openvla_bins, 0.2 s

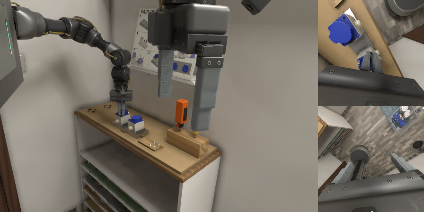R 29 -5 310, -5 93 35, 32 35 -88, 110. L -197 35 1180, -4 93 35, -100 -4 -3, 8. Base. Camera 570, 5 -93 -35

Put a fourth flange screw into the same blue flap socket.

128 128 128 128 128 128 255 128 128 128 128 128 128 52 128 128 128
